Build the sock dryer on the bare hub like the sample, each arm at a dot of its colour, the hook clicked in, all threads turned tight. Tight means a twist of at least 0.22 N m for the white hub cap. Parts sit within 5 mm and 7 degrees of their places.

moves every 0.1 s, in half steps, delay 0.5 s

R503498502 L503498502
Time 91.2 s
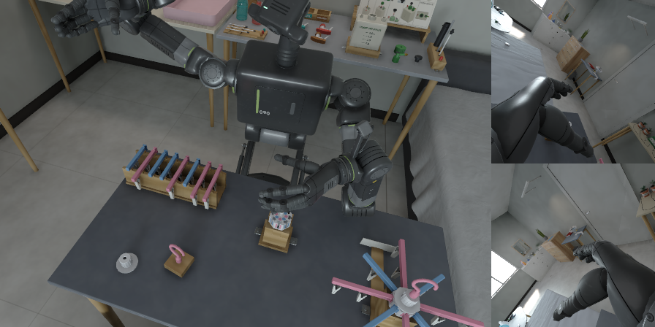C547 R420571413493518402400494506096t515488623i521606624m504606625r487607622l472604602e412605513 L519623360407519531532501595096t515512623i521394624m504394625r487393622l472396602e595687393

hold
Ri501500500r500489501l500498501
Ri502500500m501500500r500458494l502476507 L503498499
Ri502500500m502500500r502437467l506446496
Rm502500500r503450448l507439468
Rr502477457l505462455
Rl501489465
Rl500500486
Rr500500498l500501494
Rr500500498
Rr500500498 Li501500500r500511501l500502501
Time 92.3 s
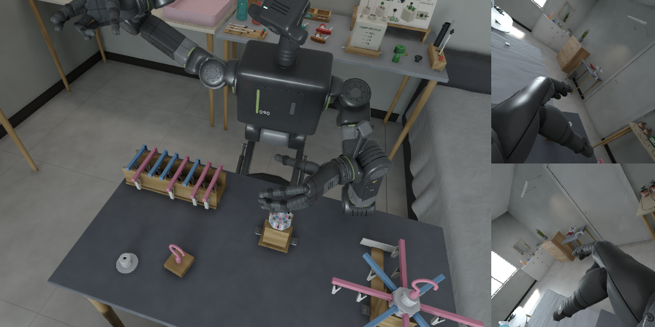C547 R420571413493518402400494506096t515488623i523605624m506606625r489543591l477549597e412605513 L519623360407519531532501595096t515512623i521394624m504394625r487393622l472396602e595686393

Rr500500498 Li502500500m501500500r500542494l502524507
Li502500500m502500500r502563467l506554496
Rr500500498 Lr503551448l507561468
Rr500501499 Lr502523457l505538455
Rr500501499 Ll501511465
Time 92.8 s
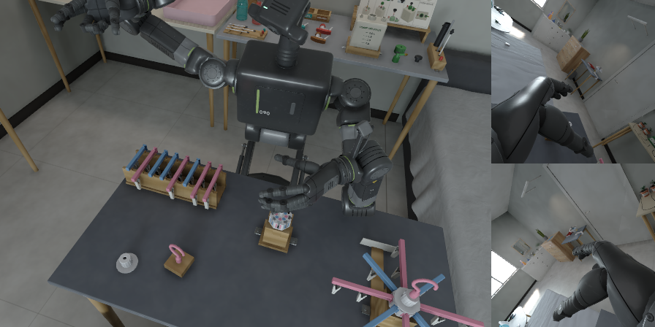C547 R420571413493518402400494506096t515488623i523606624m506606625r490539569l478539561e412605513 L519623360407519531532501595096t515512623i521394624m504394625r487393622l472396602e595686393

Ll500500486
Li501502501r500499495l500499494
L515500502t500494501i500509501m500506500
L533500499t500489501i500514501m500512500
R504496500 L562504498t500489501i500512500m500512500
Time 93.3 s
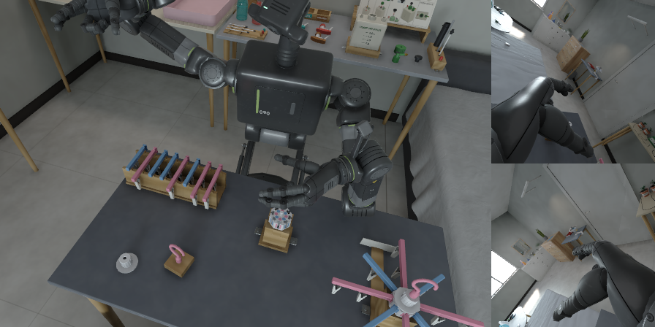C547 R420571413493518402400494506096t515488623i523606624m506606625r490539567l478539560e412605513 L519623360407519531532501595096t515512623i523394624m506394625r490461575l479462577e595686393

L589506496t500488500i500510500m500512500
L613508496t500487500i500511500m500512500
L624508493t500488500i500511500m500512500
L628508493t500487500i500511500m500512500e563506527
L628510493t500489500i500512500m500512500e559504526
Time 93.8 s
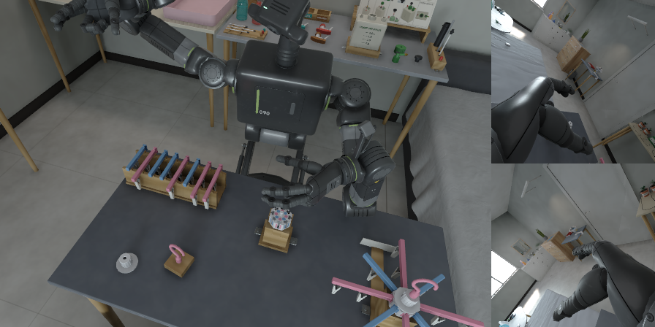C547 R420571413493518402400494506096t515488623i523606624m506606625r490540566l478539560e412605513 L522623360407519531532501595089t515506624i523404626m506400625r490460566l478461560e596687394

L627510495t500490500i500512500m500512500e557502525
L625510494t500491500i500506500m501511500e557498523
L621508494t500491500i500505500m501505500e550492521
L615508495t500497500m500504500e547490519
L594506496t500497500
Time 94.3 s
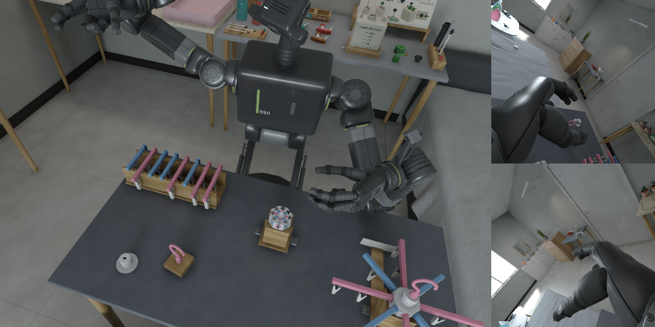C547 R420571413493518402400494506096t515488623i523606624m506606625r490540566l478539560e412605513 L548625358407519531531501595052t515488624i523421626m506419625r490460566l478461560e612689399

L565504497t500494499i500504499m500505499r500500499l501500499
L536502498t500498500i500500499m500501500r501500500
Li500499500m500499500r501500500
Lr500500501
L500498500r499500500
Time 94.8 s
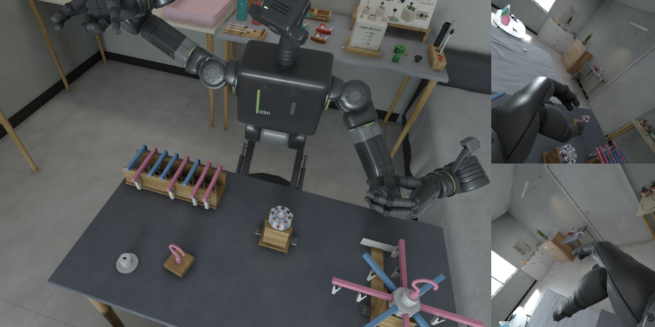C547 R420570413493518402400494506096t515488623i523606624m506606625r490540566l478539560e412605513 L578628357407519531532501595026t515474624i523433626m507433625r490460566l478461560e625688404

hold
B499501499
B495509491
B488523479
B481537466
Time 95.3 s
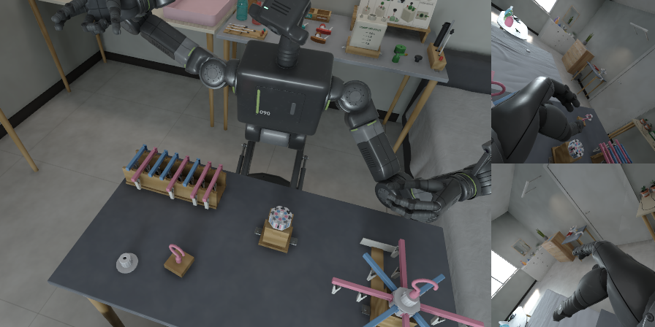C547 R420570413493518402400494506096t515488623i523606624m506606625r490540566l478539560e412605513 L587629356407519531532501595023t515472624i523434625m506434625r490460566l479461559e629687406

B477545460
B476546459
B479541463
B484530471
B493515485
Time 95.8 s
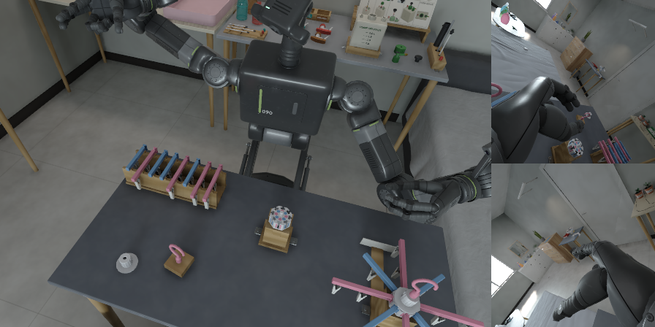C547 R422572419489518402401495510096t515488623i523606624m506606625r490540566l478539560e417605518 L586629356408519535536501593023t515472624i523434625m506434625r490460566l479461559e631687404

hold
hold
hold
hold
hold
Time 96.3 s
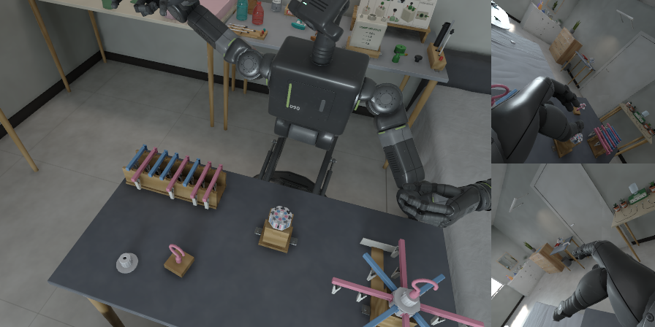C547 R441570441476518405403493523096t515488623i523606624m506606625r490540566l478539560e447605540 L595629356413518546547501588023t515472624i523434625m506434625r490460566l479461559e643686398

hold
hold
hold
R500508500501494505500t500504501i500493501m500496500
R503516499503490511500t500509501i500488501m500491500
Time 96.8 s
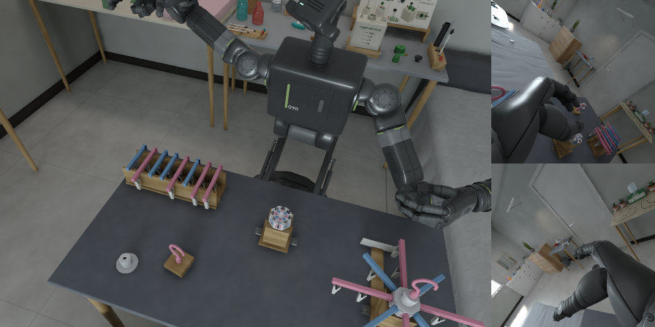C547 R439570440476518405403494523096t515488623i523606624m506606625r490540566l478539560e448605540 L593629356414519547548501588023t515472624i523434625m506434625r490460566l479461559e643687397

R501514498503492511500t500511501i501486501m500488500
R500506500501496505500t500513500i501488500m500488500
Rt500512500i500489500m500488500
Rt500512500i500489500m500488500
Rt500514500i500489500m500488500
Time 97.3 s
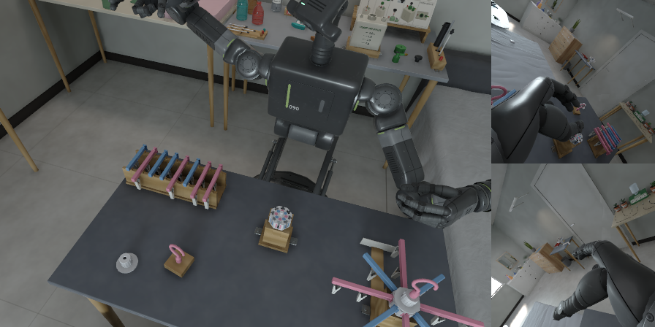C547 R439571440478518404403492521096t515490624i523601625m506604625r490540566l478539560e447606540 L593629356414519547548501588023t515472624i523434625m506434625r490460566l479461559e643686397

R500498500t500512500i500488500m500488500
Rt500510500i500488500m500488500
Rt500509500i500489500m500488500
R500502500502500501500t500509500i500494500m500490500
R497506498506500501500t500508500i500496500m500495500
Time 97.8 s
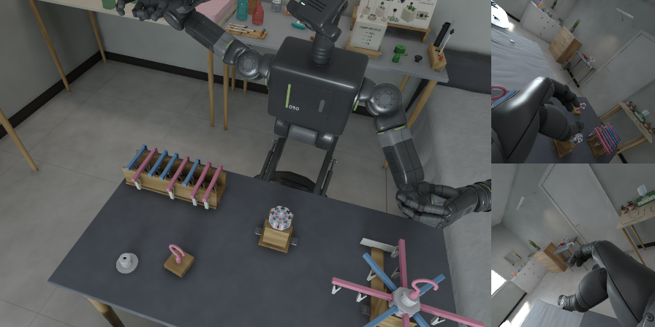C547 R440573440480518404402488518059t515509624i524581626m506584625r490540566l478539560e445611540 L593629356414519547548501588023t515472624i523434625m506434625r490460566l479461559e643687397

R495514497511498502500t500503500m500497500
R490522497517496503500e499506502
R489530495521494504500t500505499i499496499m500496499r500500499l501500499e500510504
R485536493525494506500t500502500i500500499m500499500e500510504
R485544491529492506500i500501500e496514502
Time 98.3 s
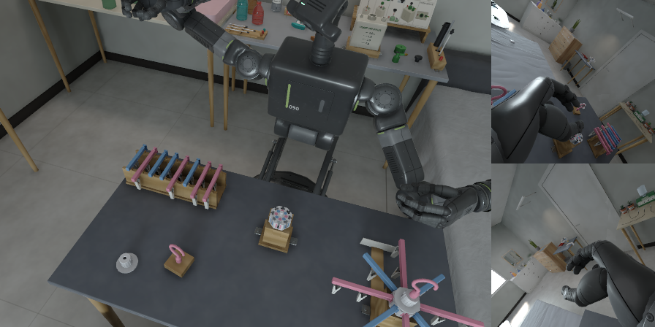C547 R439573440480519404402487518026t515525624i524566626m506566625r490540566l478539560e445611540 L593629356414519547548501588023t515472624i523434625m506434625r490460566l479461559e643687397

R485550491535490507500e495514501
R485558491540486508500e495516504
R485562491539482509500e496518502
R486568492543478510500e496518502
R488572493545476511500e495520501
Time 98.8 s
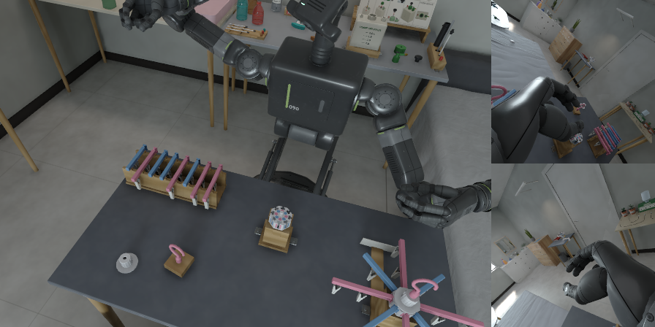C547 R437581438483534408402482511018t515530624i523563625m506563625r490540566l479539559e444613540 L593629356414519547548501588023t515472624i523434625m506434625r490460566l479461559e643687397

R491578492547470512500e494522499
R495580492546466514500e494522499
R500584493546460514500e492524498
R503584495543456514500e493524496
R506584494543452514500e491526492
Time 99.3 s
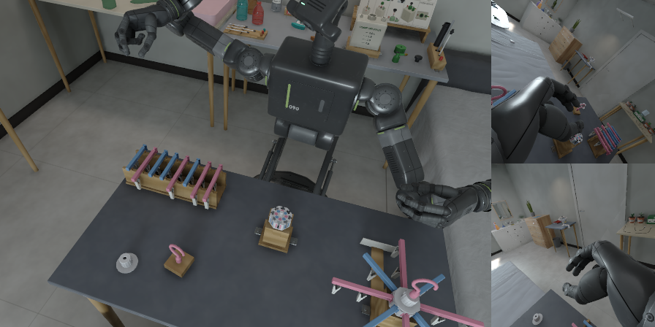C547 R433597437492562422404474489020t515529624i524565626m506564625r490540566l479539559e443617540 L593629356414519547548501588023t515472624i523434625m506434625r490460566l479461559e643686397

R510584495540448515500e490526489
R513582494537442516500e490524489
R518580494534438518500e491520488
R519578495529436518500e490522485
R522576495525434517500e490522482
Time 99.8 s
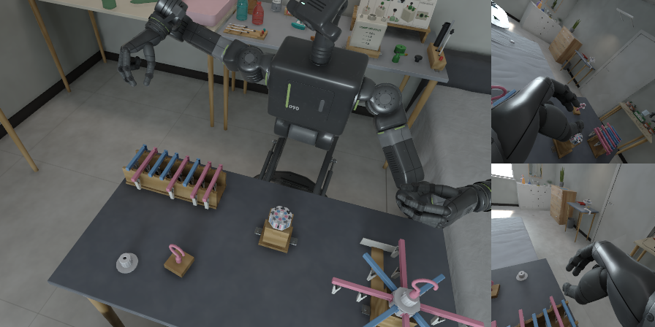C547 R433619436504587451417476450020t515529624i524565626m506564625r490540566l479539559e442623540 L593629356414519547548501588023t515472624i523434625m506434625r490460566l479461559e643686397

R523570493520432517500e490520482
R523566493516430517500e490516482
R526562492511430516500e490516482
R526558492507432516500e490514482
R527556490502432515500e490512482
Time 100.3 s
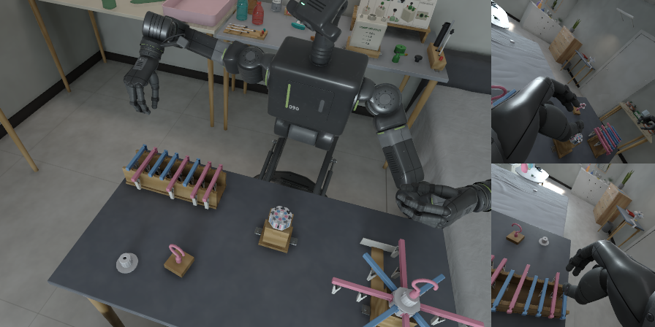C547 R437640435509598482456487411020t515529624i524564626m506564625r490540566l479539559e439629537 L593629356414519547548501588023t515472624i523434625m506434625r490460566l479461559e643687397

R524552491501434514500e490510482
R522548490496436514500e491508480
R523544488493440512500e491508480
R523542488491442511500
R522538490489446510500
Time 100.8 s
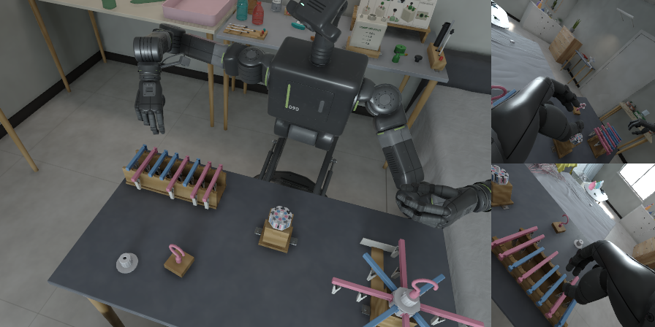C547 R442656434501600496513496401020t515529624i524564626m506564625r490540566l479539559e437633533 L593629356414519547548501588023t515472624i523434625m506434625r490460566l479461559e643687397

R521534489488450509500
R518532490486454508500
R518528490486458508500e493504484
R514524492486462508500e494502487
R514520492487466506500e496502488
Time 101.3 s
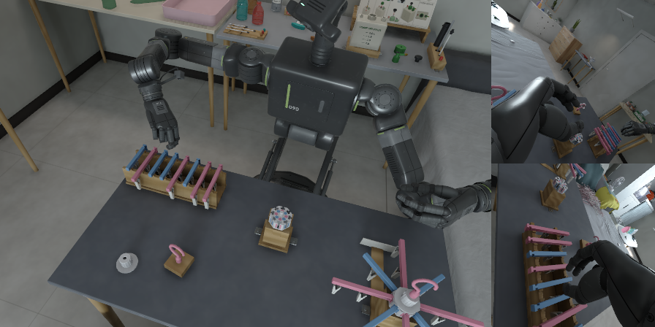C547 R447668430494599490561496421020t515529624i524564626m506564625r490540566l479539559e435636528 L593629356414519547548501588023t515472624i523434625m506434625r490460566l479461559e643687397

R513520494488470504500e496502488
R510516495490474505500e496502491
R508512495490478505500e495500492
R508510495491482504500e497488493 Le501500498
R507506497493486503500
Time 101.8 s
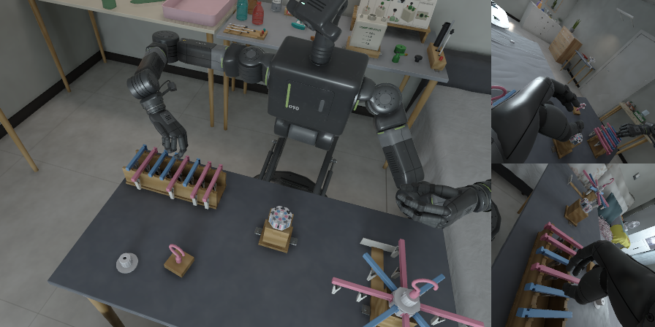C547 R451676427493597477586494449020t515529624i524564626m506564625r490540566l479539559e433637525 L593629356414519547548501588023t515472624i523434625m506434625r490460566l479461559e643686397

R505504499495490501500
R504502500497494501500
hold
hold
hold
